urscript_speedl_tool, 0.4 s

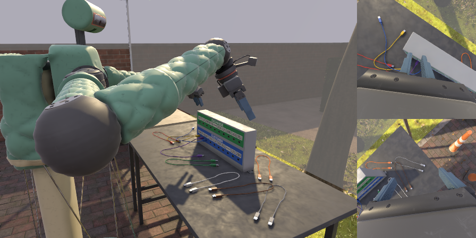R 216 187 733, 50 87 -3, -6 0 -100, 110. L 126 318 1442, 37 86 35, 69 0 -73, 24. Base. Camera 590, 0 28 96, 100 2 0

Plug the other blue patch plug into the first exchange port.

speedl(in_tool([0.000, 0.000, 0.001, 0.00, 0.00, 0.00]), a=5) # right
rq_move(0) # right
speedl(in_tool([0.129, -0.209, 0.130, 0.18, -0.01, -0.29]), a=5) # left
rq_move(200) # left
set_base([0.000, 0.000, 0.000])
